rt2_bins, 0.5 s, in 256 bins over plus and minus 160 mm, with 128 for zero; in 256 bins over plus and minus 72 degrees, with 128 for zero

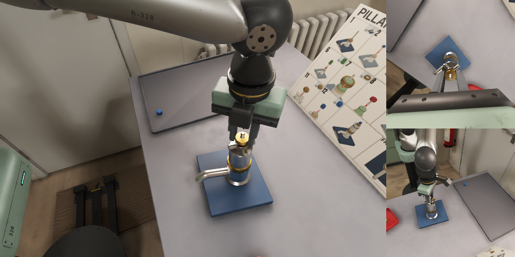R 674 -57 179, 0 0 -100, 75 -66 0, 26. Base. Camera 527 -292 530, 13 63 -76, 95 -31 -9

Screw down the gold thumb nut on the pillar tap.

0 128 128 128 128 128 105 255 128 128 128
